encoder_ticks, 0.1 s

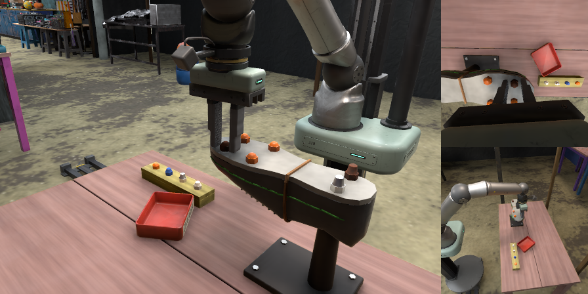R joints 17 41 37 73 -24 74 -165, 647 48 216, 0 0 -100, 8 -100 0, 27. Torso joints 450. Base. Camera 1050 372 430, -71 -59 -40, -64 77 2
2239,2516,2465,2876,1776,2886,168,27,450,0,0,2048

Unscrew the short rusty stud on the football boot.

2230,2511,2448,2876,1788,2882,238,27,450,0,0,2048
